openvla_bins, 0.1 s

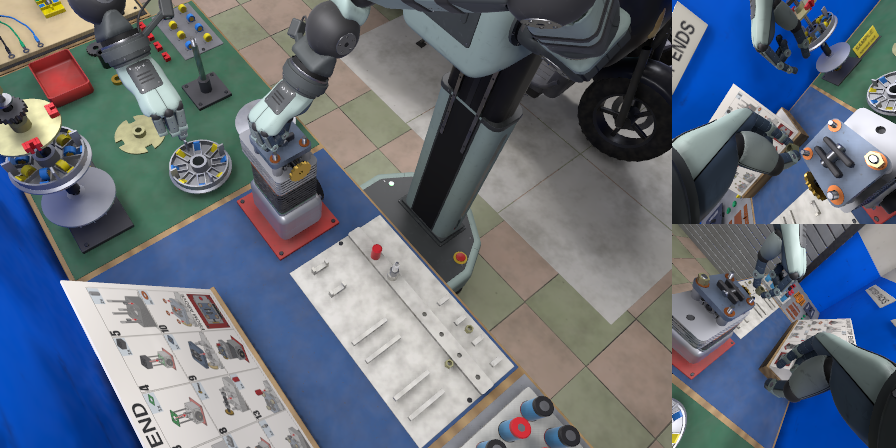R -248 -150 741, -3 48 88, 60 71 -37, 11, tips 13 23 104, 13 56 106, 5 37 63, -8 34 56. L -98 -127 743, -4 48 87, 81 -49 31, 2, tips 13 -29 103, 13 -50 105, 5 -38 52, -8 -36 47. Base. Camera 880, 4 -48 -88

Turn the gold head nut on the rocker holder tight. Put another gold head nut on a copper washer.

128 128 128 128 128 128 34 128 128 128 128 128 128 128 128 128 128 128 128 128 128 129 128 128 128 0 128 128 128 128 128 128 128 128 128 128 128 128 128 128 128
